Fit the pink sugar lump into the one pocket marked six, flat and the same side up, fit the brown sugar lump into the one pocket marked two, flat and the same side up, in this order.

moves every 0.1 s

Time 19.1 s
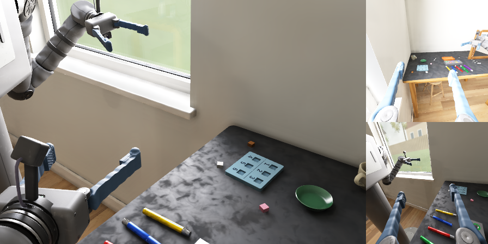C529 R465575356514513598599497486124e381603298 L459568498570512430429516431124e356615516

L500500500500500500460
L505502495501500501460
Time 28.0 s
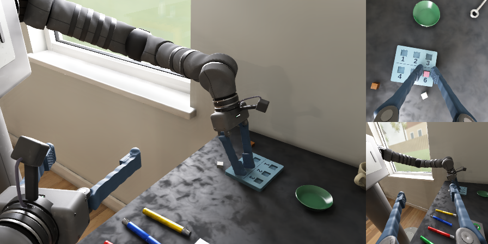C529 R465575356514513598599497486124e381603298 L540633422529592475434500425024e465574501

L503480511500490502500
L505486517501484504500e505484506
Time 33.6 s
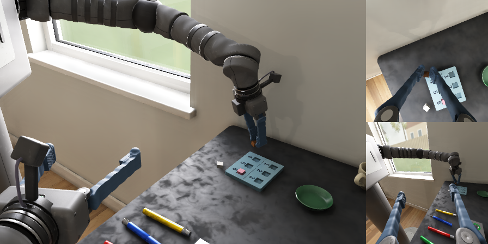C529 R465575356514513598599497486124e381603298 L554630449529595512533502405015e474550496

L502500479498526501500
L502500479498526501500
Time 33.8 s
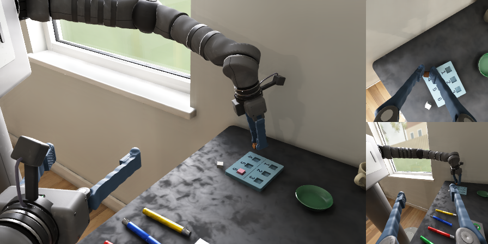C529 R465575356514513598599497486124e381603298 L554630446530595507519501402015e474551496

L502500479498526500500
L502500479498525500500
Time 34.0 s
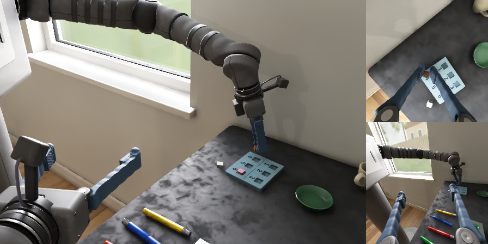C529 R465575356514513598599497486124e381603298 L554630443530595502504501400015e474551496

L502500479498525499500
L502500478498525498500
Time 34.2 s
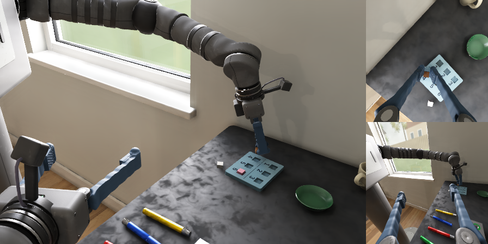C529 R465575356514513598599497486124e381603298 L555630439530595497491500400015e474551496

L501500478498526498500
L501500478498526497500
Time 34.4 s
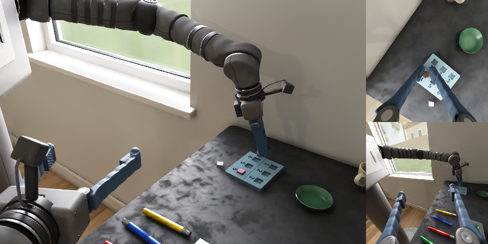C529 R465575356514513598599497486124e381603298 L555630436530595492477499403015e474552495

L502500477498526497500
L502501477498525496500
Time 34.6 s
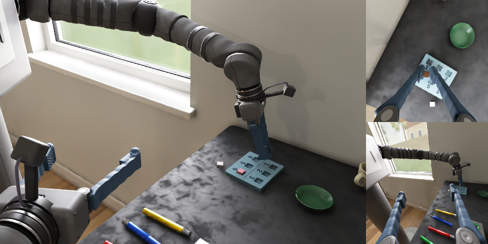C529 R465575356514513598599497486124e381603298 L555630432530594487463499407015e474553495

L502501476498524496500
L502502477498522496500
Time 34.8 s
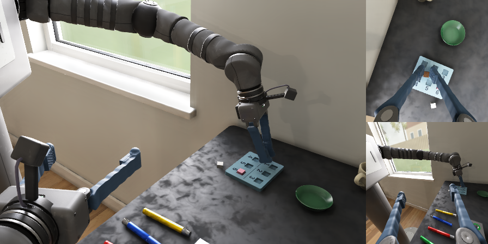C529 R465575356514513598599497486124e381603298 L555630429530594482451499413015e474553494

L502503478498519496500
L501505481498514496500
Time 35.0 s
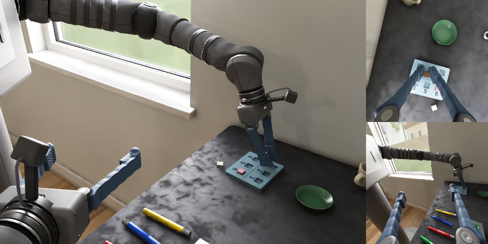C529 R465575356514513598599497486124e381603298 L556630425529593477441499419015e474554492

L501506484499510497500
hold
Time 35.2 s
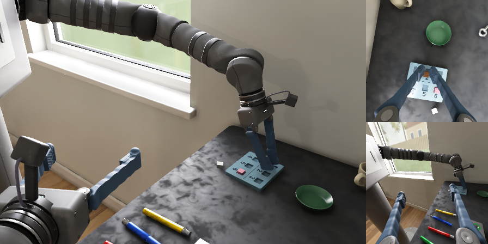C529 R465575356514513598599497486124e381603298 L556631422529592475436500423015e474556491

L501502494
hold
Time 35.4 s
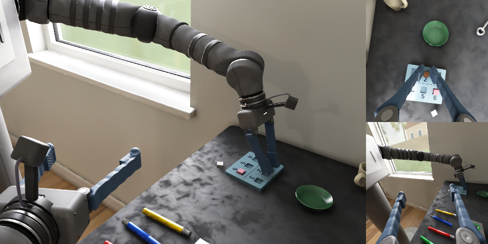C529 R465575356514513598599497486124e381603298 L556632421529592474434500425015e474556490

hold
L500500500
hold
L500502499
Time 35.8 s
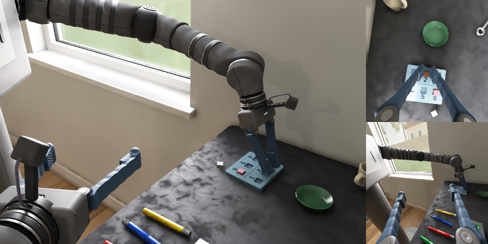C529 R465575356514513598599497486124e381603298 L556632421529592474434500425015e474556490

L499504499
L499506499
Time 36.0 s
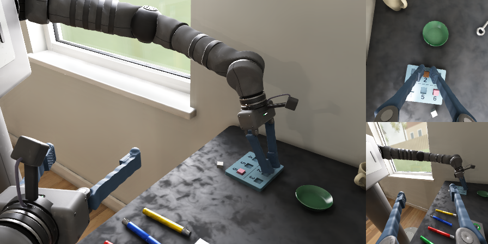C529 R465575356514513598599497486124e381603298 L556632421529592474434500425015e474556490

L499507499
L500507500
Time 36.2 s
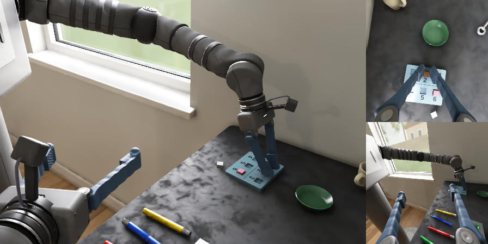C529 R465575356514513598599497486124e381603298 L556633420529592474434500425015e474557489

L500507500
L500505500
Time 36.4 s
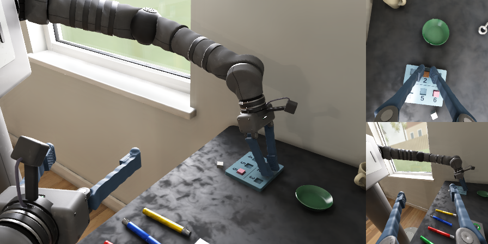C529 R465575356514513598599497486124e381603298 L556634420529592474434500425015e473557489

hold
hold
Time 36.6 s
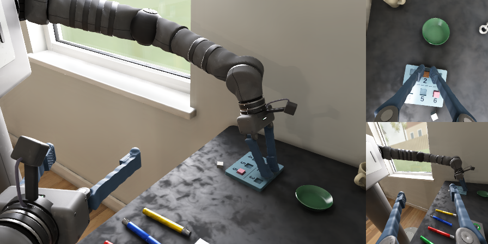C529 R465575356514513598599497486124e381603298 L556635420529592474434500425015e473558489

hold
L500500500500500500510
L500500500500500500509
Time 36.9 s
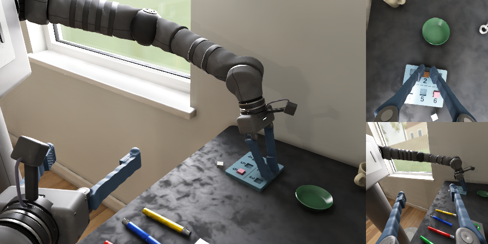C529 R465575356514513598599497486124e381603298 L556635420529592474434500425015e473558489

hold
hold
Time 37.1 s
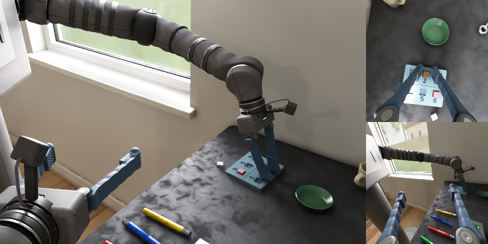C529 R465575356514513598599497486124e381603298 L556635420529592474434500425025e473558489

hold
L500494501
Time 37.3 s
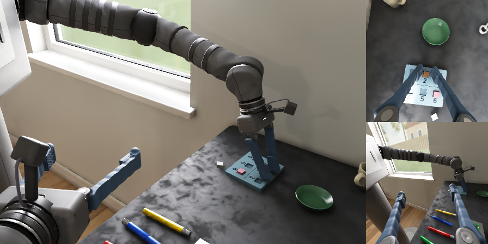C529 R465575356514513598599497486124e381603298 L556635420529592474434500425024e473558489

L500487500
L499479501
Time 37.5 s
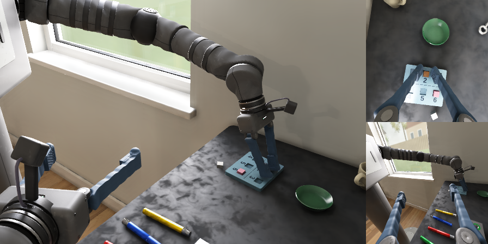C529 R465575356514513598599497486124e381603298 L556634421529592474434500425024e473557489

L498476501
L498481502
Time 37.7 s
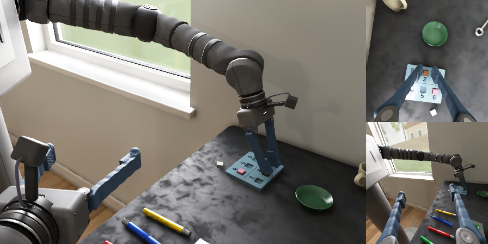C529 R465575356514513598599497486124e381603298 L556630421530592474434500425024e474555491

hold
hold
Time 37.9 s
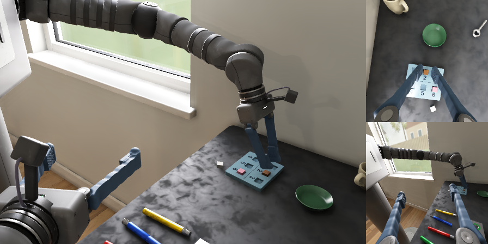C529 R465575356514513598599497486124e381603298 L555627421530592474434500425024e474554492

hold
hold
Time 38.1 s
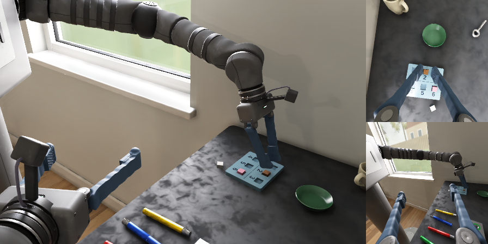C529 R465575356514513598599497486124e381603298 L555627421529592474434500425024e474553492

L496486504500500500540
L490471509500500500540
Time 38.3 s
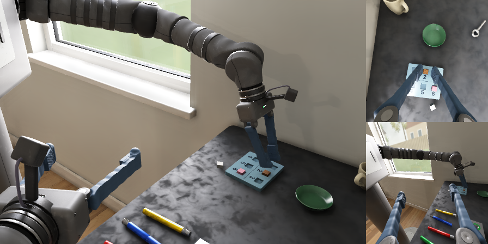C529 R465575356514513598599497486124e381603298 L555626421529592474434500425024e474553492

L485455514500500500540
L482449516500500500540
